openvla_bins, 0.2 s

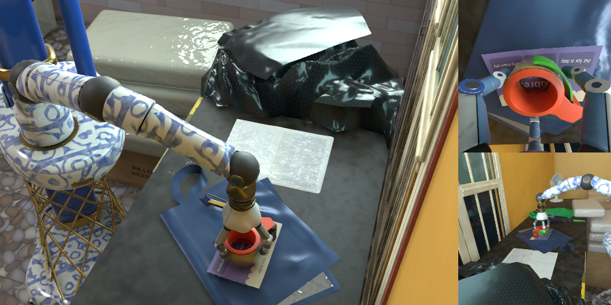R 30 215 1253, 2 72 69, 80 -42 42, 92, tips 0 -51 147, 50 28 147, -46 26 147. Camera 1071, -2 -72 -70

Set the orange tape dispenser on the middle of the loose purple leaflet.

128 129 129 128 128 128 138 128 128 128 128 128 128 128 128 128
